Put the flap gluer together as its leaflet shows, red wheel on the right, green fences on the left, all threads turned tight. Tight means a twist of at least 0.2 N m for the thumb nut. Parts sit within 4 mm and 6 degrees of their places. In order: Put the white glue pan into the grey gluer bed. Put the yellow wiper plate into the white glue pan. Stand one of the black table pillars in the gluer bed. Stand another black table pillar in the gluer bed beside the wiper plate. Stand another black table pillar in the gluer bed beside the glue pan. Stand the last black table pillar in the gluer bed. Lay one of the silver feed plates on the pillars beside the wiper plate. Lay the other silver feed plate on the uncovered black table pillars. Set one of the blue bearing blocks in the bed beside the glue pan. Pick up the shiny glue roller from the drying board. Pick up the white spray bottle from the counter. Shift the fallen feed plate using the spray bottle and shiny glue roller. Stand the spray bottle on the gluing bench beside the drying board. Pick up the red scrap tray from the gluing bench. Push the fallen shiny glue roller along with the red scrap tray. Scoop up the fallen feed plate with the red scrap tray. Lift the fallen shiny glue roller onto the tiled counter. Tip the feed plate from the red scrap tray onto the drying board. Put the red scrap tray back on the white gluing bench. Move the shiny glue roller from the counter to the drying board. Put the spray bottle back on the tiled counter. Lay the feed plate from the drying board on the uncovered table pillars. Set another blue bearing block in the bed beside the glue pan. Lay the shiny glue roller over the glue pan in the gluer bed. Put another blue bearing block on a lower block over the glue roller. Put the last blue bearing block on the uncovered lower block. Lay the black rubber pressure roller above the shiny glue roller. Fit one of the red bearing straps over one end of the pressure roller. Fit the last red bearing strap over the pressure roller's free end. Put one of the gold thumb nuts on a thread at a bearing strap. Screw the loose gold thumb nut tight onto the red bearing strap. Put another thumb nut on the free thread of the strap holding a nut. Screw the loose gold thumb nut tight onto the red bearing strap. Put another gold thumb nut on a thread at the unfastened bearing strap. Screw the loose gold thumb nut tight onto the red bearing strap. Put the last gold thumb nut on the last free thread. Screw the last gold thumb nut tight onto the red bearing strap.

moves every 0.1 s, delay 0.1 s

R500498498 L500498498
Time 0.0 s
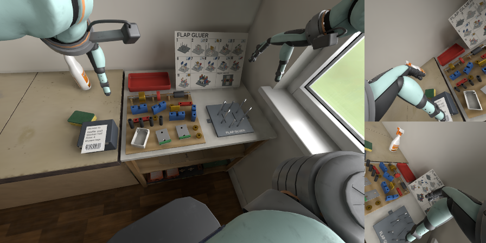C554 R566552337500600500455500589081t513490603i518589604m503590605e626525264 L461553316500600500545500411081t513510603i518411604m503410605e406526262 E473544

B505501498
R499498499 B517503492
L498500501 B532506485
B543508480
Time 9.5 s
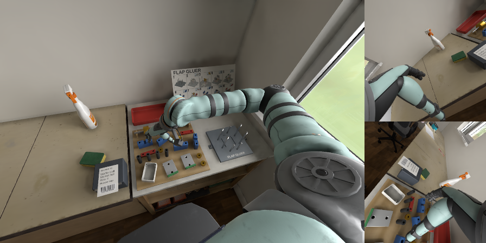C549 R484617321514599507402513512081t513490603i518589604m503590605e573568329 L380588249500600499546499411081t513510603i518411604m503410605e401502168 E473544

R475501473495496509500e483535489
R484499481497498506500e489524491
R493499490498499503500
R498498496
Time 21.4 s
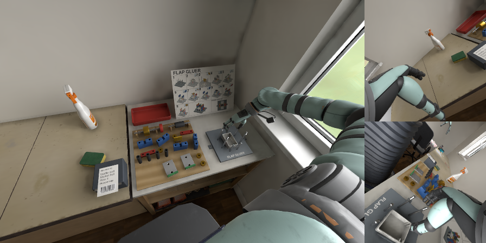C549 R569631354501600502401501489049t512508605i518569605m504570605e617556299 L380588249500600500546499411081t513510603i518411604m503410605e400502169 E473544

R446506500500534501500t500510500i500488500m500488500
R452508500500529502500t500510500i500495500m500492500
R458508500500526501500t500505500i500495500m500495500e487501517
R459508499500525501500t500504500m500497500
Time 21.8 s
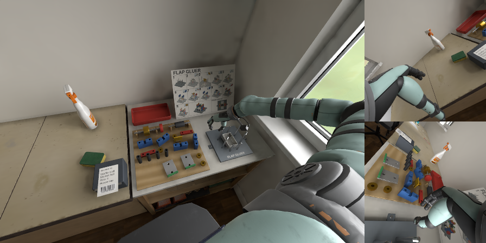C549 R548634354502600501406502535025t512520605i518558605m504558605e615554302 L380588249500600499546499411081t513510603i518411604m503410605e400503169 E473544

R458508498500523502500t500501500m500499500e488529511
R459509499500524501500t501507498i499495499m500497499e487549505
R457511501501528500500t500502500i499499500m500499500e478561504
R449513502501533501500t501507498i500496499m500497499
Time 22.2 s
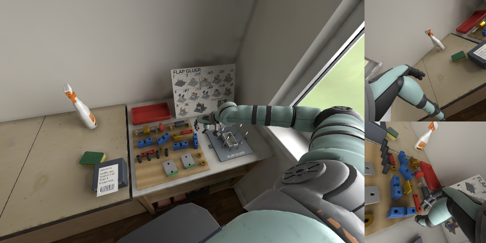C549 R529638354502600499425502567018t513524604i518554605m504555605e609565307 L380588249500600499546499411081t513510603i518411604m503410605e400502168 E473544

R447515502501534501500t500499500i500501500m500501500
R451517501501531500500m500501500
R463516499501523500500t500497501i500502501
R479515498501514500500t500498501
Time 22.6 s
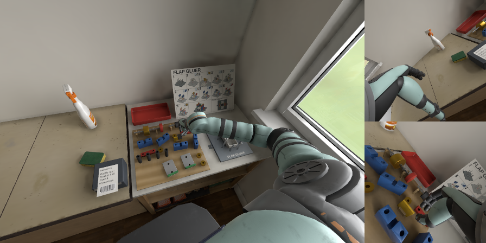C549 R507646355500600499464501593017t513525604i518554605m504555605e590592310 L380588249500600499546499411081t513510603i518411604m503410605e401502168 E473544

R491512498501507500500
R498507499
R501503500
hold
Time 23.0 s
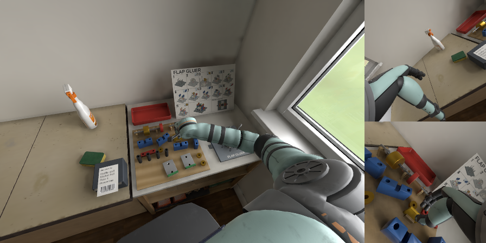C549 R503650355500600500473500596019t513523605i518555606m504555605e581599308 L380588249500600500546499411081t513510603i518411604m503410605e401502168 E473544

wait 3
R501499499
hold
R502499499
hold
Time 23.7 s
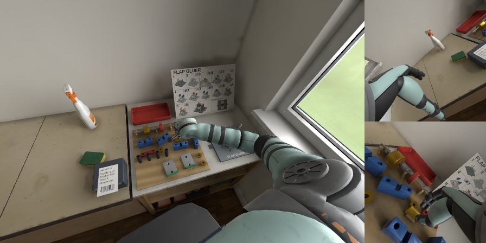C549 R504651355500600500473500596019t513523605i518555606m504555605e581600308 L380588249500600500546499411081t513510603i518411604m503410605e401502168 E473544

hold
hold
R501504499500499500500
R501510499
R501511499500499500500
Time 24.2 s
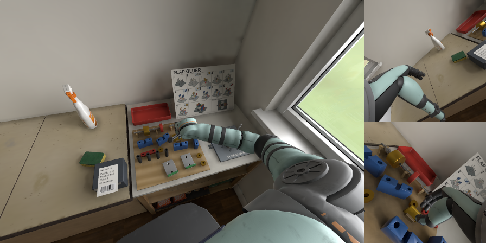C549 R504652355500600500472500596019t513523605i518555606m504555605e581600308 L380588249500600500546499411081t513510603i518411604m503410605e401502168 E473544

R500508499t500503500i500496500m500498500
R500504499t500505500i500494500m500496500
Rt500505500i500494500m500495500
Rt500505500i500493500m500495500
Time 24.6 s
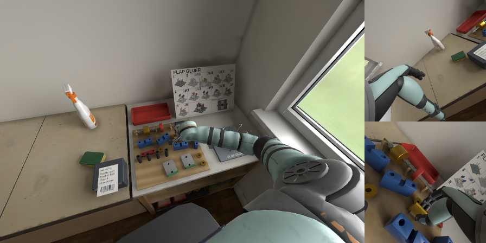C549 R504656354500600500471500596015t513525605i518552606m504554605e581601307 L380588249500600500546499411081t513510603i518411604m503410605e401502168 E473544

Rt500505500i500494500m500495500
Rt500505500i500493499m500495500
Rt500505500i500495499m500495500
Rt500500499i500498499m500495500
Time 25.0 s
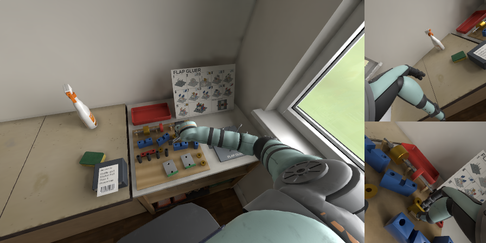C549 R504656354500600500471500596004t513531605i518546606m504548605e581601307 L380588249500600500546499411081t513510603i518411604m503410605e401502168 E473544

Rt500502499i500497499m500497500
Rt500507498i499494498m500499499
Rt501511497i499492497m500499498
Rt501514496i499490497m500498498
R501497499m500497498
R501490500t501512496i499490496
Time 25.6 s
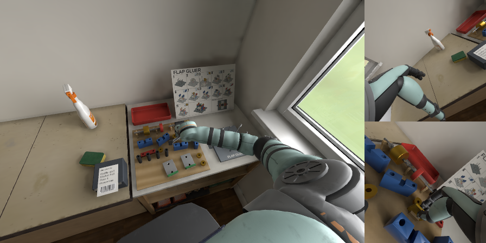C549 R504656354500600500471500596001t513532605i518545606m503546605e581601307 L380588249500600500546499411081t513510603i518411604m503410605e401502168 E473544

R501481500t501511496
R503470500
R508461500501500500500e511484508
R523460500503500501500
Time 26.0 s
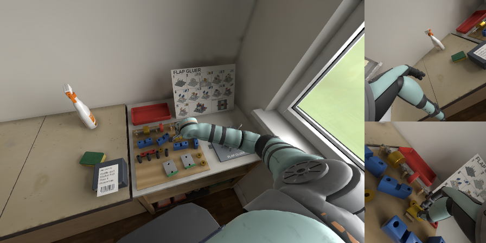C549 R504648355500600500471500596001t513532605i518544606m503546605e582599308 L380588249500600500546499411081t513510603i518411604m503410605e401502168 E473544

R540465502506500501500
R553473502508500500500
R558479503509500500500
R560483503509500501500
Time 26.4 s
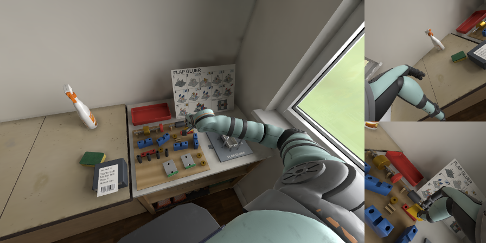C549 R520633356499600509471491595001t513532605i518544606m503546605e599588306 L380588249501600500546499411081t513510603i518411604m503410605e401502168 E473544

R561486503509500501500e545452473
R561487503510500500500e537448473
R560488503510500500500
R559492503510500500500
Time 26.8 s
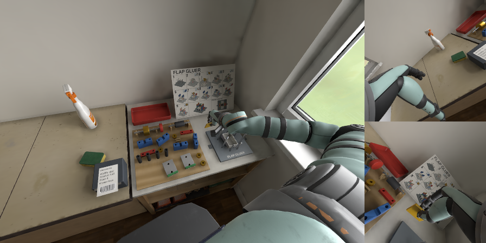C549 R546627358498597523471477593001t513532605i518544606m503546605e618567294 L380588249501600500546499411081t513510603i518411604m503410605e400502169 E473544

R557498502509499500500
R546509501507500500500
R534519501506501500500
R519524501
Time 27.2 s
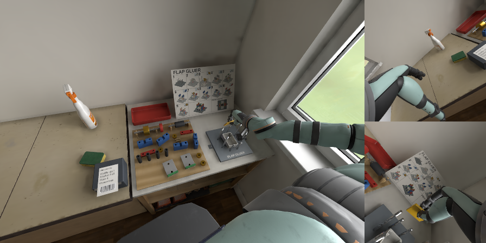C549 R570626359497594535470465589001t513532605i518544606m503546605e626556281 L380588249501600500546499411081t513510603i518411604m503410605e400502169 E473544

R506526500e498525494
R500525499
R500524499
R500521499
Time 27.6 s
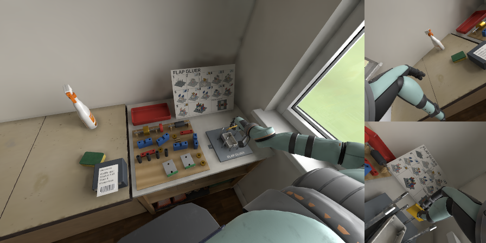C549 R574638360497592538471463588001t513532605i518544606m503546605e626568276 L380588249500600500546499411081t513510603i518411604m503410605e400502169 E473544

R499516499
R500508499
R500501499
hold
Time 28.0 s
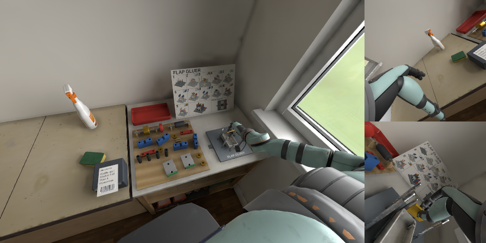C549 R574646360497592538471463588001t513532605i518544606m503546605e624576275 L380588249500600500546499411081t513510603i518411604m503410605e400502169 E473544

hold
hold
hold
hold
R500498500
hold
R500498499
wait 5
R500501500499503501500
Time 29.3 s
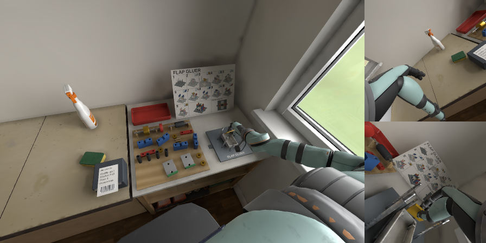C549 R574646360497592538471463588001t513532605i518544606m503546605e624576275 L380588249500600500546499411081t513510603i518411604m503410605e400502169 E473544

R501503499498506502500
R501504499499504502500
R500503499
R500501499
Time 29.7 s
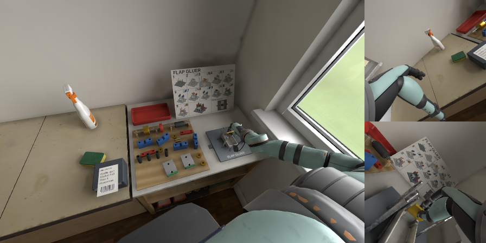C549 R574648360497593537477464590001t513532605i518544606m503546605e623578275 L380588249500600500546499411081t513510603i518411604m503410605e400502169 E473544

R500500499
hold
R499499499
hold
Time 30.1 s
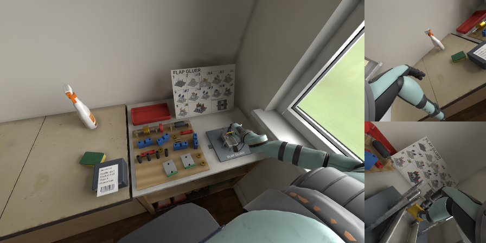C549 R574648360497593537477464590001t513532605i518544606m503546605e623578274 L380588249500600500546499411081t513510603i518411604m503410605e400502169 E473544

R499498499
R500499499499500502500
R501499500499500505500
R503499500499500506500
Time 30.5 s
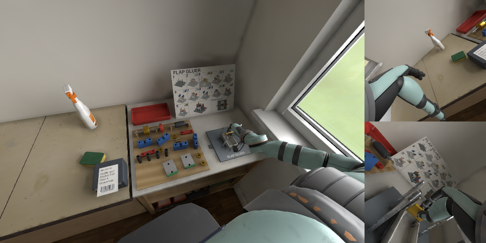C549 R574649360495593536477464590001t513532605i518544606m503546605e623579274 L380588249500600500546499411081t513510603i518411604m503410605e400502169 E473544

R503500500498500505500
R502499500
R501498499498500500500
R500498499497500499500
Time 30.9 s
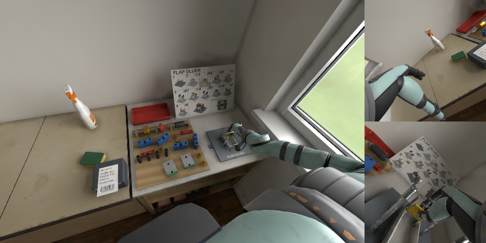C549 R575649360489594534480465591001t513532605i518544606m503546605e623578274 L380588249500600500546499411081t513510603i518411604m503410605e400502169 E473544

R500499500495500499500
R499499502493500498500
R499498504490500497500
R499498505488500497500
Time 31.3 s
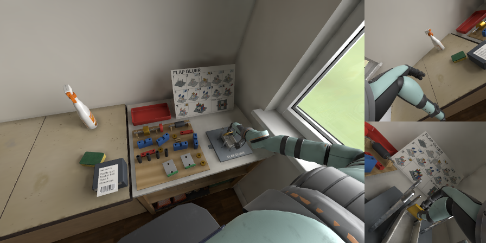C549 R574649360492596525479474594001t513532605i518544606m503546605e623573279 L380588249500600500546499411081t513510603i518411604m503410605e400502169 E473544

R499498506487500496500
R499498505488500496500
R499498505489500497500
R499498504491500497500
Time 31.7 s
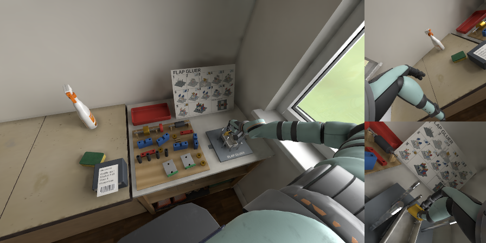C549 R574650362497600507478493597001t513532605i518544606m503546605e620562293 L380588249500600499546499411081t513510603i518411604m503410605e400502169 E473544

R500498502493500498500
R500498501496500499500
hold
R500498499
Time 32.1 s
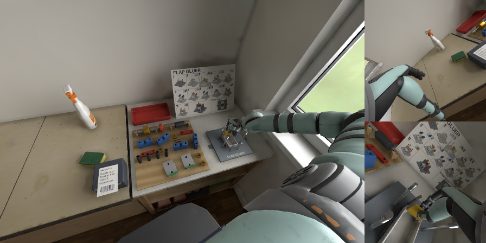C549 R574650363500600498478502598001t513532605i518544606m503546605e617558298 L380588249500600499546499411081t513510603i518411604m503410605e400502169 E473544

hold
R500499499
R500505499
R500510499
R500509499t503512496
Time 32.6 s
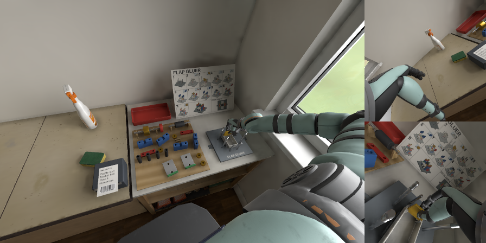C549 R574651363500600498478502597001t513532605i518544606m503546605e617559299 L380588249500600500546499411081t513510603i518411604m503410605e400502169 E473544

R500506499
R500503499
hold
hold
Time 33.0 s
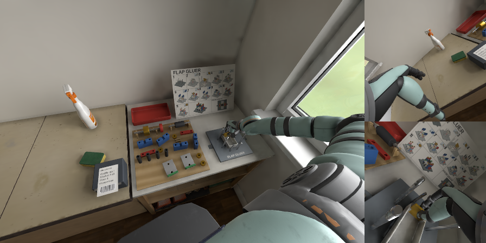C549 R574654363500600498478502597001t513532605i518544606m503546605e616562298 L380588249500600500546499411081t513510603i518411604m503410605e400502169 E473544

Rt501506498i500496498m500499499
Rt500501500i500499500m500499500
Rt500499500i500501500m500501500
Rt500498500i500501500m500502500
Rt500498500i500502500m500503500
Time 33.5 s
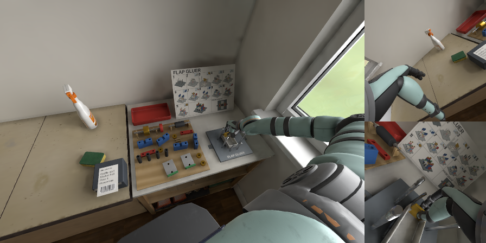C549 R574654363500600498478502597003t513531605i518545606m503547605e616562298 L380588249500600499546499411081t513510603i518411604m503410605e400502169 E473544

Rt500497500i500503500m500503500
Rt500496499i500507499m500505500
hold
Rt500499500i500504500
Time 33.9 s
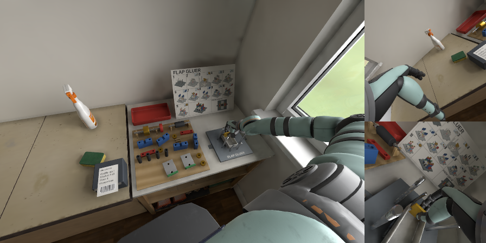C549 R574654363500600498478502597009t513528605i518548606m503550605e616562298 L380588249500600499546499411081t513510603i518411604m503410605e400502169 E473544

Rm500502500
R500494499
R500485499
R501473499
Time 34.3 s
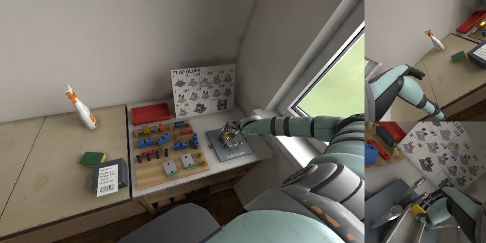C549 R574653363500600498478502597014t513526605i518553606m503553605e616562298 L380588249500600499546499411081t513510603i518411604m503410605e400502169 E473544

R500461499
R494458497500499500500t500495500i500505500m500505501
R483464493500495500500t500490500i500509500m500509501
R468475488500491500500m500507500
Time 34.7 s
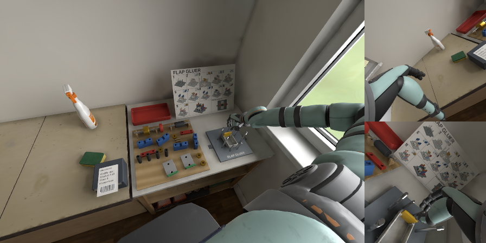C549 R573639363500600499477501597015t513526605i518553606m503554605e617548298 L380588249500600499546499411081t513510603i518411604m503410605e400502169 E473544

R453488482500487500500
R444498479500484501500e493518511
R442505478500483501500
R442508477500483500500
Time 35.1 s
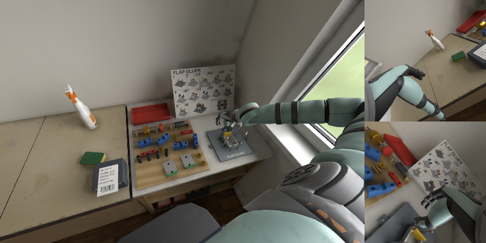C549 R554633356500600499459501591031t512517605i518561606m503561605e616549301 L380588249500600499546499411081t513510603i518411604m503410605e400502169 E473544

R441508477500483500500
R442508477500483501500
R442509478500483501500
R442509478500483501500
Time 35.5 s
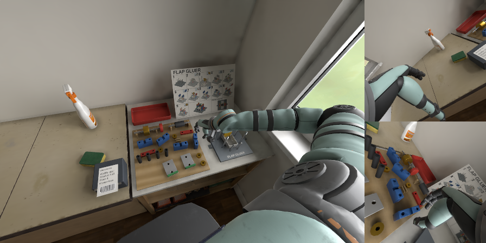C549 R528637346501600499437501578032t512517605i518561606m503561605e608565308 L380588249500600499546499411081t513510603i518411604m503410605e400502169 E473544

R442509478500483501500
R445509479500484501500
R451509481501485500500
R461507484501488500500
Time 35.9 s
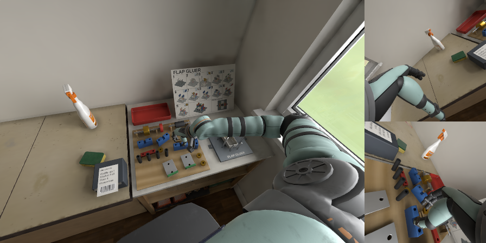C549 R502642337500600499419501559032t512517605i518561606m503561605e593581315 L380588249500600499546499411081t513510603i518411604m503410605e401502168 E473544

R474506489500493501500
R486505494500496501500
R496503498
R501502499
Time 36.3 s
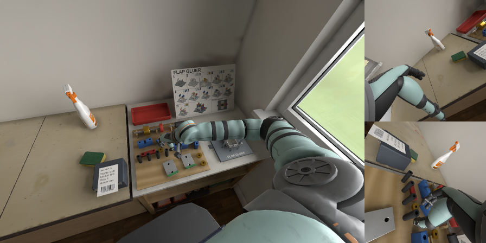C549 R489646332500600500412500548032t512517605i518561606m503561605e583587317 L380588249500600500546499411081t513510603i518411604m503410605e401502168 E473544

hold
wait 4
R501499499
hold
R501499500
